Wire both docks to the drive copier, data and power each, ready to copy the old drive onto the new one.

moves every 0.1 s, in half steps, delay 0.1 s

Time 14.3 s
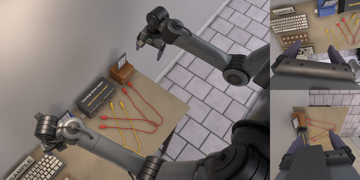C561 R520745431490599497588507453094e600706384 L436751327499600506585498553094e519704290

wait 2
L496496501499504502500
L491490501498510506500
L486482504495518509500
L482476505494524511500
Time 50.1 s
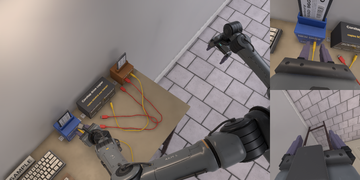C561 R615797466489599501559507420094e667758390 L441806362441567545561500580035e500702284

L559490487500470500500
L557500486500466500500
L555506486500464500500
L556510488500464500500
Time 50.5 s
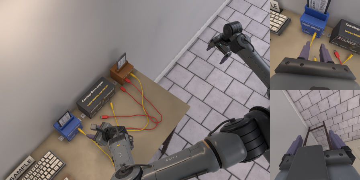C561 R615797466489599501559507420094e667758390 L454804359433568529540500592035e500700282

L558522489500466500500
L552530487500470500500
L541530490498476499500
L527524494498484499500
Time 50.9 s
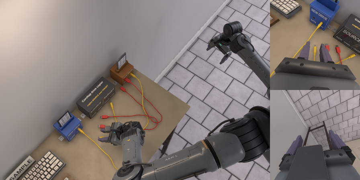C561 R615797466490599501559507420094e667758390 L466809356428568512517500599035e501707285

L513514498500492500500
hold
hold
hold
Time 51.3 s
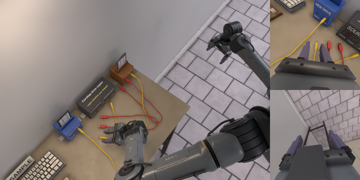C561 R615797466489599501559507420094e667758390 L469812355427568508511500599035e503711287

hold
hold
L493518508
L484534516
L485536514
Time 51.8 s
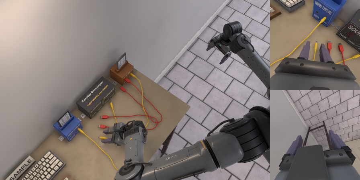C561 R615797466489599501559507420094e667758390 L467816357427568508511500599035e503714289

L488530505
L494518500
hold
hold
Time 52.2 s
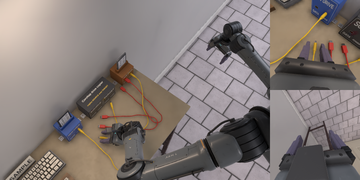C561 R615797466489599501559507420094e667758390 L465820358427568508511500599035e504717291

L500500500501500498465
hold
hold
hold
hold
